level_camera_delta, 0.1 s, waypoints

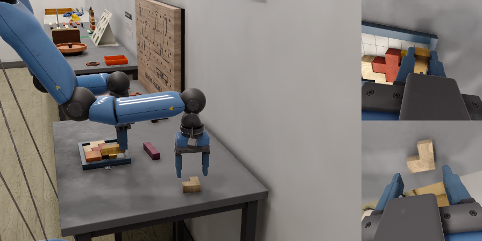R 32 584 1078, 0 100 0, 99 0 15, 69. L -205 588 1283, 0 100 0, 31 0 -95, 25. Base. Camera 653, 0 36 93, 100 0 0

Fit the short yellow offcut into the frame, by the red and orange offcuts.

R500507500 L499507500500500500475 B500500500
